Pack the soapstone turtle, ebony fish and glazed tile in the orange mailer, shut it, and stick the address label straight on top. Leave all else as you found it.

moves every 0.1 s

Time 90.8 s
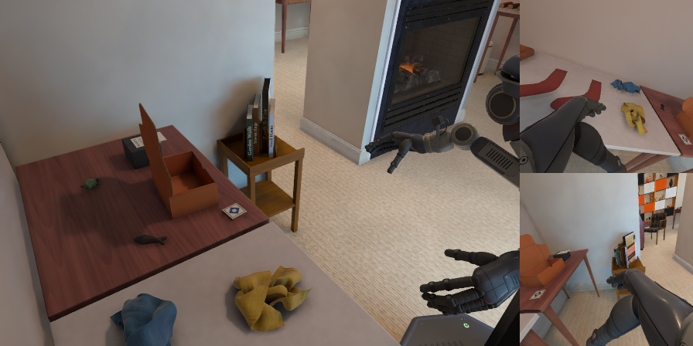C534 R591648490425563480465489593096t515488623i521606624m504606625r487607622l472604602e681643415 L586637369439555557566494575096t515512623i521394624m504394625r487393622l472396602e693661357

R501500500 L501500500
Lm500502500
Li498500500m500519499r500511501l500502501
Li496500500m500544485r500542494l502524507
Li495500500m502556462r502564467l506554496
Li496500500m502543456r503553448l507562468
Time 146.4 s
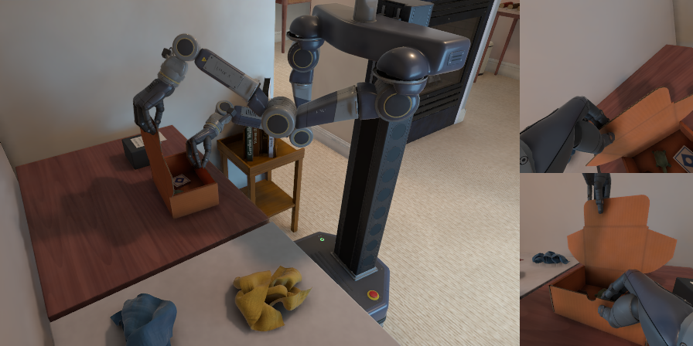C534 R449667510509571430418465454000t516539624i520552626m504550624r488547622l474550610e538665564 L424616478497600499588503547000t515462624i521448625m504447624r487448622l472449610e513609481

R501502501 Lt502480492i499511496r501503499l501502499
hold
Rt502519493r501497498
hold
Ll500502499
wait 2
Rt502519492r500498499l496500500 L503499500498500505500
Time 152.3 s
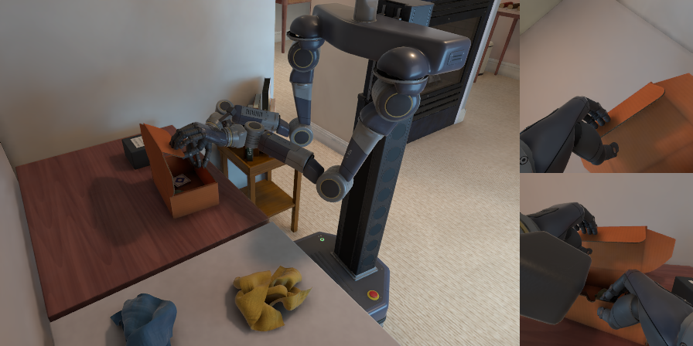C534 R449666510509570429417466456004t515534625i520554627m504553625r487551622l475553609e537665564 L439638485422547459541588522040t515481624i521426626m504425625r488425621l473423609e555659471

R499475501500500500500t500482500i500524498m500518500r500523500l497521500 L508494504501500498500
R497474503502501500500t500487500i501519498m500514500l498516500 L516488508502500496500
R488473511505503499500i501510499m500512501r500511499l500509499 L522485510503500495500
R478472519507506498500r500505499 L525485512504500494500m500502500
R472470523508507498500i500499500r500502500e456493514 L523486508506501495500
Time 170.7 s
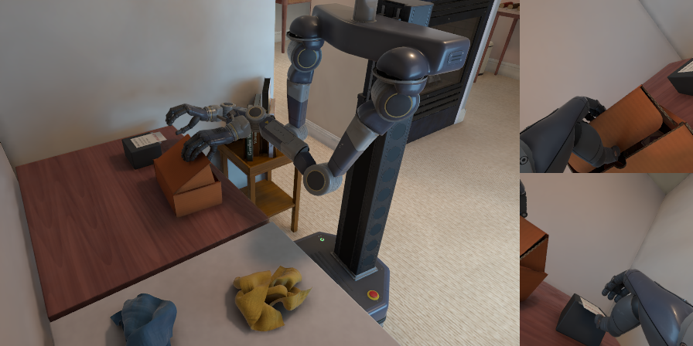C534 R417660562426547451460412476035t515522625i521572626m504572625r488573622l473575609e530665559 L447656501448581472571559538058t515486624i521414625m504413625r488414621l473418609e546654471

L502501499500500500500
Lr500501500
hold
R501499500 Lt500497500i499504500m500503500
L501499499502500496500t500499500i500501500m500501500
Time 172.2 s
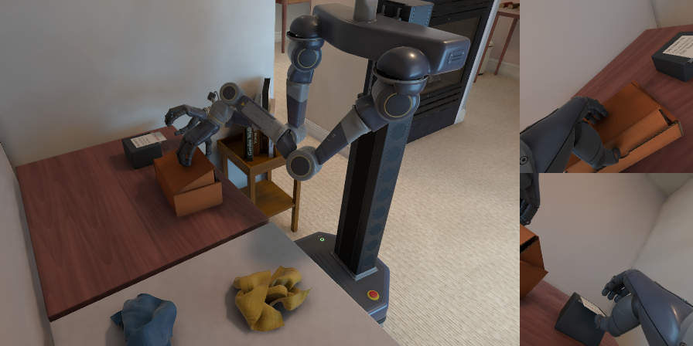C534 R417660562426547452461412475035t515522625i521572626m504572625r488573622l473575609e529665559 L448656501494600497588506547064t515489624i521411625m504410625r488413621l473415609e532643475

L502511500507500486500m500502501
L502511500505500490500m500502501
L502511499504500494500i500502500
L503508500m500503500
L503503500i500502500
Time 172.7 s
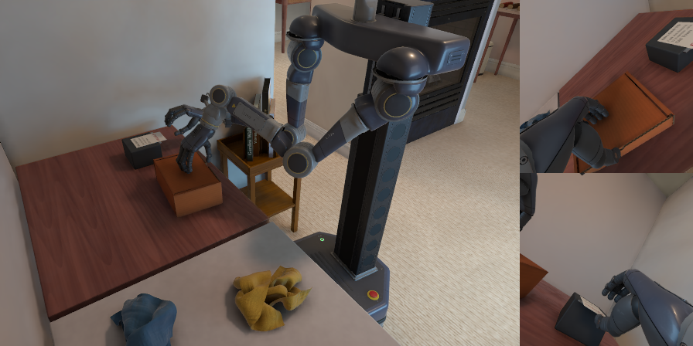C534 R417660562426547452461412475035t515522625i521572626m504572625r488573622l473575609e529665559 L448660501507600504588492547063t515489624i521413625m504410625r488413621l473415609e530641476

L502492500
L501482498
L502479494499500502500t500503500m500501500l501497500
L504484487497500503500m500502500l500498501
L506488474494500506500t500503500
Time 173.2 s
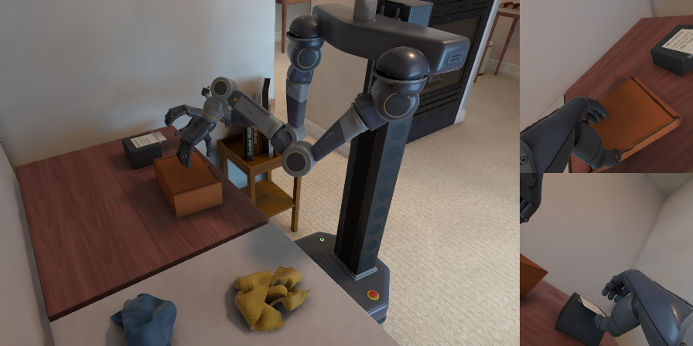C534 R417660563426547452461412475035t515522625i521572626m504572625r488573622l473575609e529665559 L449652498504600501588496547063t515491624i521413625m504413625r488413621l473412609e529639475

L509490461491501510500t500502500l500499500
L511490455489501512500
L513489453488500512500l500498499
L515487454488499511500
L516486456487498511500
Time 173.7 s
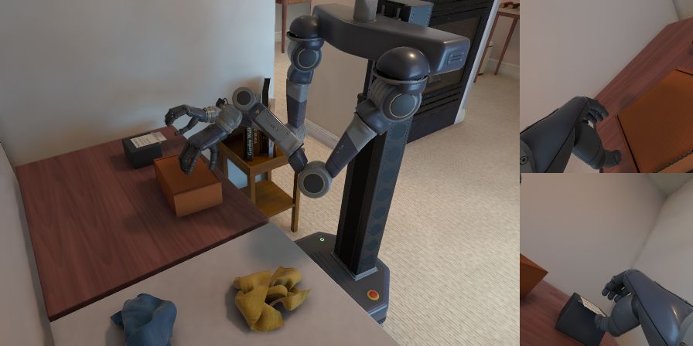C534 R417660562426547452461412475035t515522625i521572626m504572625r488573622l473575609e529665559 L455646472483596480586524545064t515492624i521413625m504414625r488413621l473411609e539649464

L518485457486497510500
L520484458486495509500
L521483459486494507500
L521482460486493505500
L520481461487493504500e514505489
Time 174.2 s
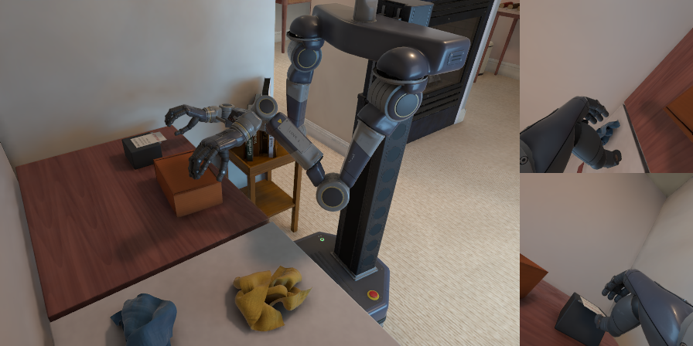C534 R417660562426547452461412475035t515522625i521572626m504572625r488573622l473575609e529665559 L465637449474585454577547543064t515492624i521413625m504414625r488413621l473411609e551656458

L519482462488493504500
L516485468491495503500
L512489478494498502500
L507494488
hold
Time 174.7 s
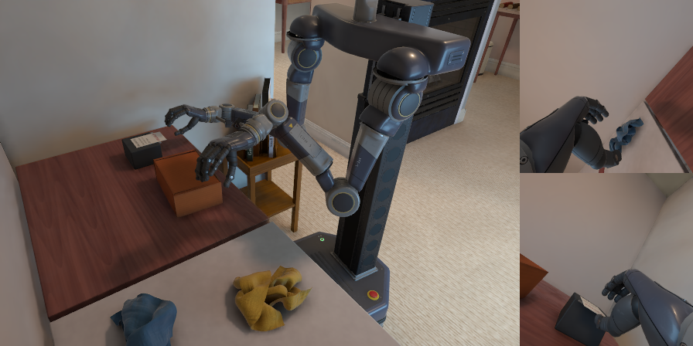C534 R417660562426547452461412475035t515522625i521572626m504572625r488573622l473575609e529665559 L471630436473577442572556541064t515492624i521413625m504414625r488413621l473411609e557658454

hold
hold
hold
R495506500t500505500i500495500m500496500r500495500l500496500
R488513500i500494500m500495500r500494500l500495500
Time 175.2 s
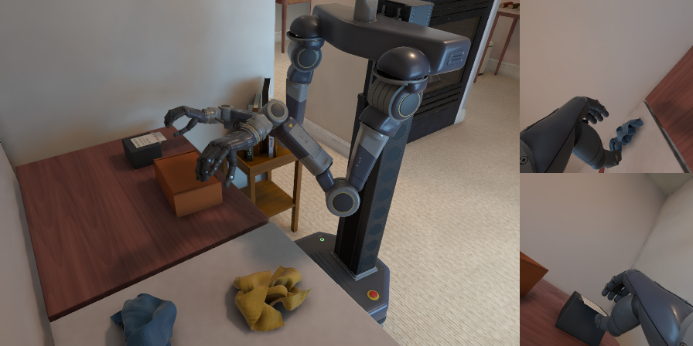C534 R415662562426547452461412475032t515524625i521570626m504570625r488571622l473573609e528664559 L471630436474577442572555541064t515492624i521413625m504414625r488413621l473411609e557658454

R483514498501500500500t500505500m500495500
R482511495t500505500i500494500m500495500r500494500l500495500
R482506492t500505500i500494500m500495500r500494500l500495500
R485503491t500505500i500494500m500495500r500494500l500495500
R492500493t500505500i500494500m500495500r500494500l500495500
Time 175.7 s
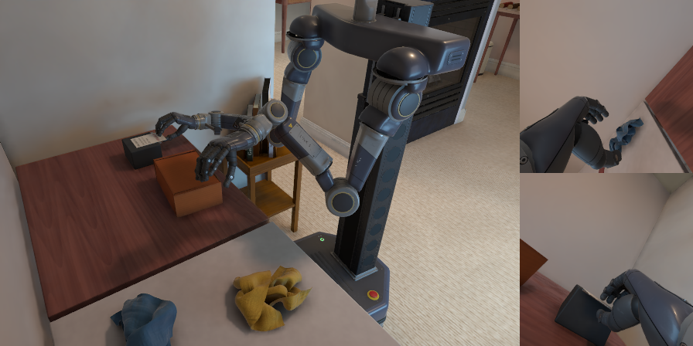C534 R406667559426547452461412474016t515531625i521561626m504563625r488562622l473566609e520663558 L471631436474577442572555541064t515492624i521413625m504414625r488413621l473411609e557658454

R498499497t500505500i500494500m500495500r500494500l500495500
Rt500505500i500494500m500495500r500494500l500495500
Rt500505500m500495500r500494500l500495500
Rt500505500i500499499m500495500r500494500l500495500
Rt500505500m500495500l500495500
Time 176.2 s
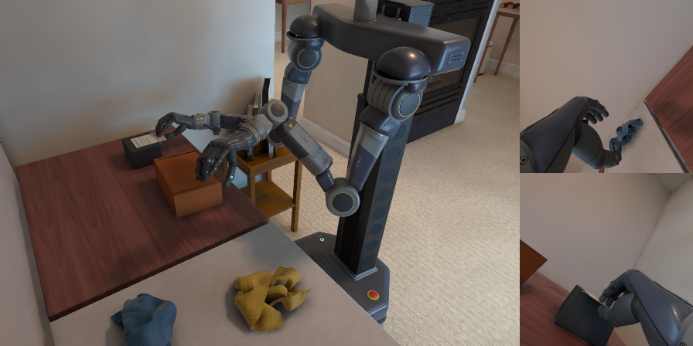C534 R405666559426547452461412474004t515537625i521556626m504556626r488554622l473559609e519663558 L471631436474577442572555541064t515492624i521413625m504414625r488413621l473411609e557658454

Rt500505500m500500499r500499499l500495500
Rt500503499i500497500m500499499r500498499l500494500
Rt500507497i500495499m500497498r500497499
Rt501507497i500494499r500497499
R501499500t501509497i499494498m500495499l500498500 L502499498t500495500i500505500m500504500r500505500l500506500
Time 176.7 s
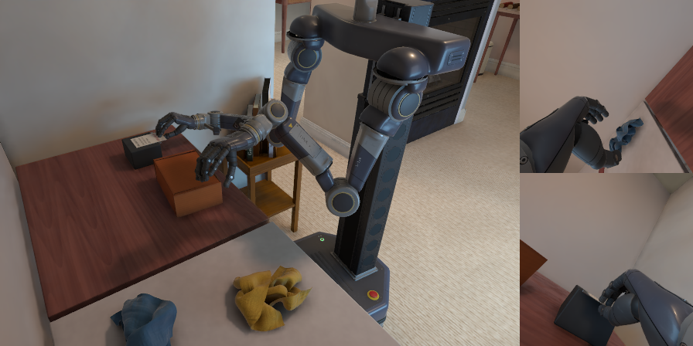C534 R405666559426547452461412474001t515540624i521555626m504556625r487553622l473551609e519663558 L471631436474577442572555541064t515492624i521413625m504414625r488413621l473411609e557658454

R500493500r501497499 L505498492501503501500t500487500i500513500m500512500r500512500l500514500
R499485499i499494498 L509496483503506501500r500512500l500513500
R498480498 L515494472504508501500t500489500i500512500m500512500r500512500l500512500
R498479498t500507498 L519493465505510501500t500491500i500510500m500510500r500510500l500506500
R498479498 L522493462505512502500t500493500i500505500m500505500r500505500l500505500
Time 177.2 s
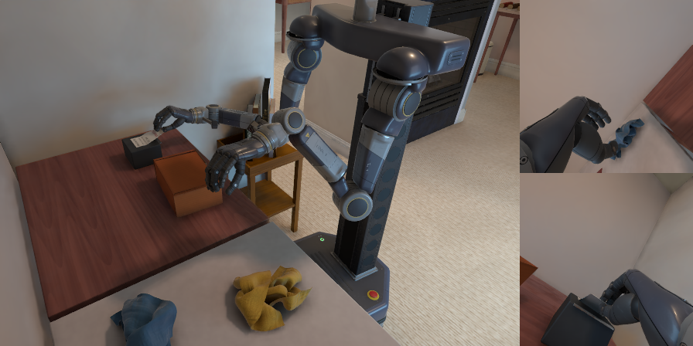C534 R404658558426547452460412474000t515542624i521553625m504554625r488550621l473550609e518663558 L477628424465581452577554534031t515477624i521431625m504431625r488430621l473428609e564660453

R498478498 L523493464504512503500t500498500i500504500m500504500r500504500
R498479498 L519495471503510504500t500501500i500501500m501500500
R498479498 L514497480503507503500t500496499i500504500m500503500
R498479498 L507498490502504501500t500498500i500501500m500501500
R499479499 L502499497t500494499i500503499m500502499
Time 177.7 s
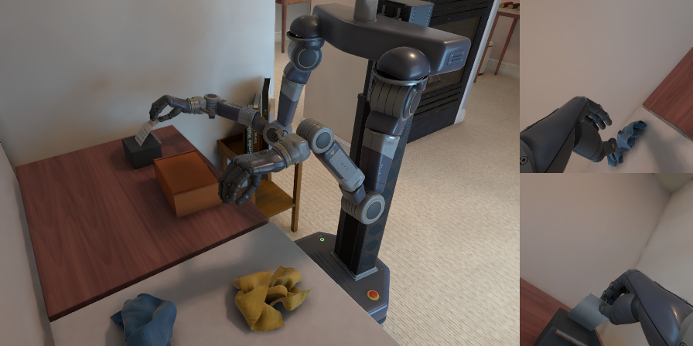C534 R403648557426547452460412474000t515542624i521554625m504554625r488550621l473550609e516662558 L484626412456581461579556526024t515473624i521434625m504433625r488432621l473430609e571661451

R499479500 L501500500t500500501i500499500m500499500
R501480499
R504483494501499499500 Lm500499501
R509485486503497497500 Lt500501500
R517486473507495494500
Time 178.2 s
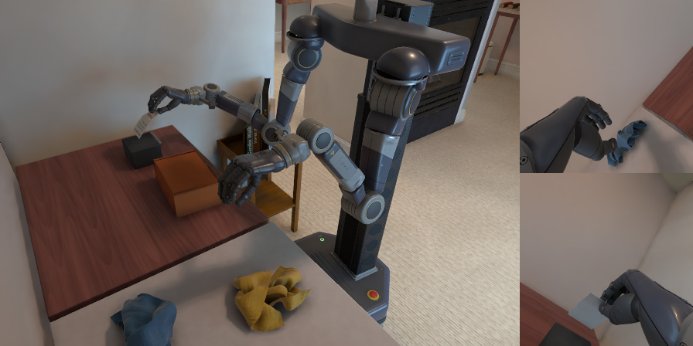C534 R405638552429552452458414470000t515542624i521554625m504554625r488550621l473550609e515662558 L484627412456581461579556526025t515473625i521434625m504433626r488433621l473430609e571661451

R525487463510494491500
R528486457509494491500
R529486455507495492500
R528486454505496494500
R528486453504497496500
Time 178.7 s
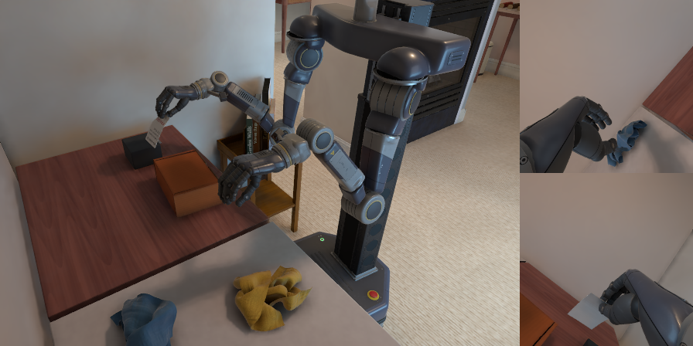C534 R420632529442568455450426454000t515542624i521554625m504554626r488550621l473550609e520663557 L484627412456581461579556526025t515473624i521434625m504433626r488433621l473430609e571661451

R528487453502497497500t500505498i500494498
R528488454501498498500
R529490454501498498500
R528491456
R523493464501499499500
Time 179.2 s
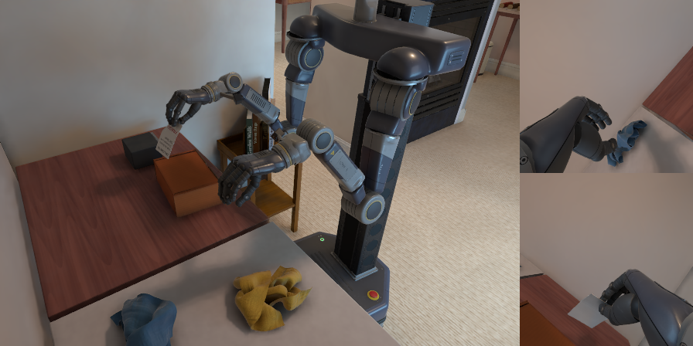C534 R435626504446571455449429451000t515541624i521553625m504554625r488550621l473550609e526664556 L484627412456581461579556526025t515473624i521434625m504433626r488433621l473430609e571661451

R517494474501499499500
R509497487
R503499497
hold
hold
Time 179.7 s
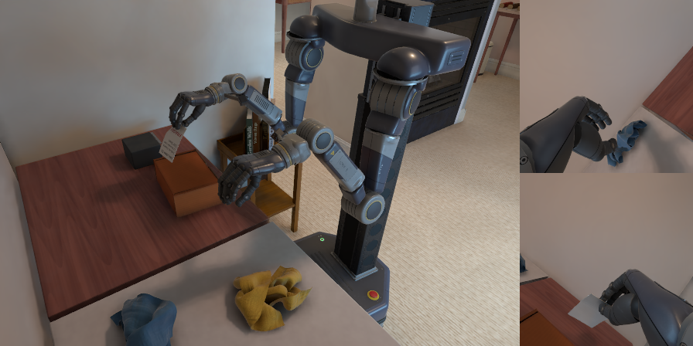C534 R438625499447572455449430450000t515541624i521553625m504554625r488550621l473550609e526664555 L484627412456581461579556526025t515473624i521434625m504433626r488433621l473430609e571661451

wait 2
R500500501
hold
R501500502
R501500501
hold
B500499500
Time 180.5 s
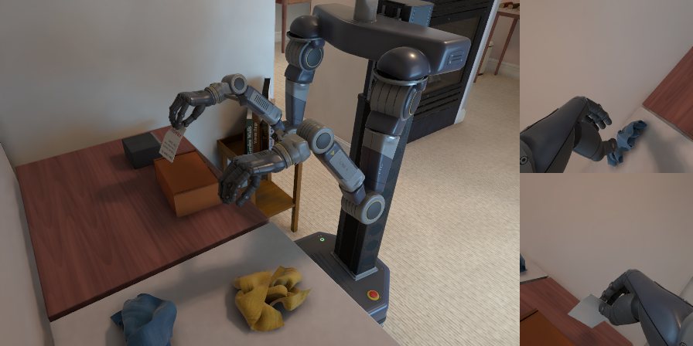C534 R438626499447572455449430450000t515541624i521553625m504554625r488550621l473550609e526664555 L484627412456581461579556526025t515473624i521434625m504433626r488433621l473430609e571661451

B499492497
B496479491
R500500504500500500500 B492465485
R499500508 B489453480
B488445476
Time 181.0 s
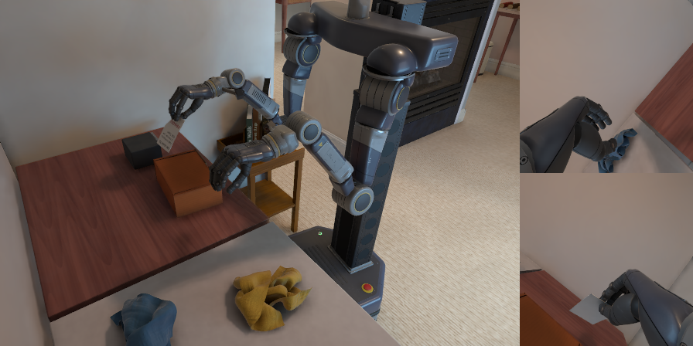C534 R434626518445572458447431452000t515541624i521553625m504554625r488550621l473550609e524664571 L476627429454581463580556523025t515473625i521434625m504433626r488433621l473430609e565661465

B488442475
B488444476
B489450479
B491460482
B494472487
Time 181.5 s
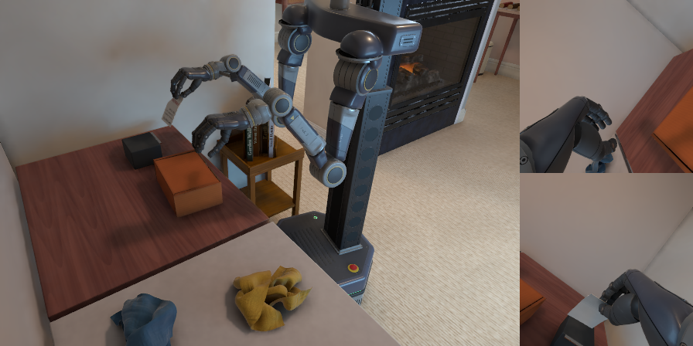C534 R426626560442572462443430457000t515541624i521553625m504554625r488550621l473550609e521664604 L461626468451581467582556516025t515473624i521434625m504433626r488433621l473430609e553661495

B497487494
hold
hold
hold
hold
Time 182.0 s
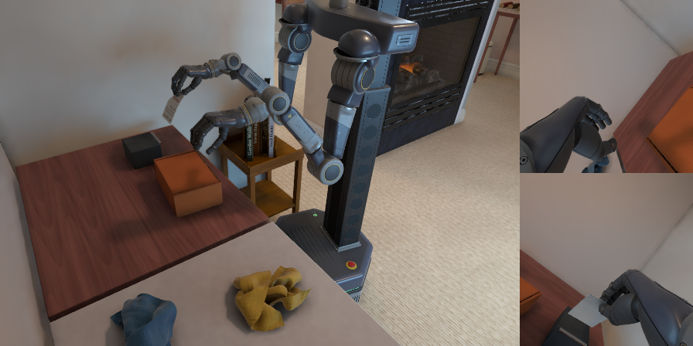C534 R426626562441572463443430457000t515541624i521553625m504554625r488550621l473550609e521664607 L460627470451581468582556516025t515473624i521434625m504433626r488433621l473430609e552661498

hold
hold
hold
hold
R510503492499501502500
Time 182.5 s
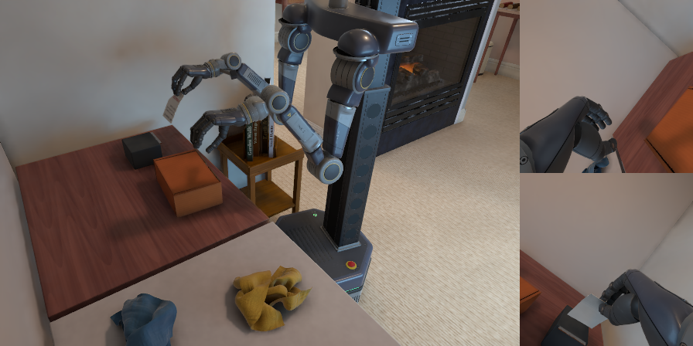C534 R426626564441572463443430457000t515541624i521553625m504554625r488550621l473550609e521664607 L460627471451581468582556515025t515473624i521434625m504433626r488433621l473430609e552661498

R520506484497502504500
R531510474495502505500
R536513467493503506500
R531513462494503506500
R524510459495502505500
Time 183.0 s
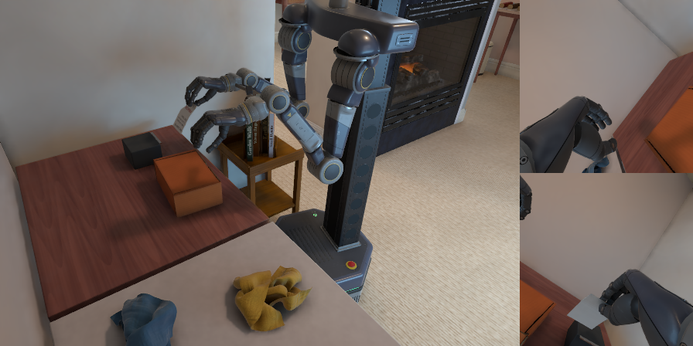C534 R439631551434564460447423465000t515541624i521553625m504554625r488550621l473550609e538665618 L460627471451581468582556515025t515473624i521434625m504433626r488433621l473430609e552661498

R515509453496501504500
R508508448497500503500
R503506445498501504500
R502505445498502505500
R501505445497503506500
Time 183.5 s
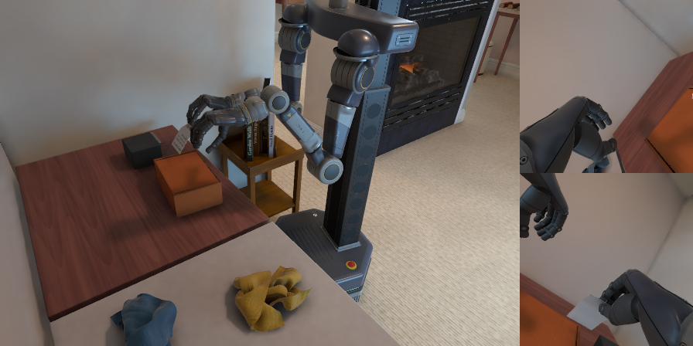C534 R444635523429556458452417471000t515541624i521553625m504554625r488550621l473550609e528665611 L460627471451581468582556515025t515473624i521434625m504433626r488433621l473430609e551661498

R501504446496503507500
R501502454496502507500
R501501465496502505500
R501500480497501503500
hold
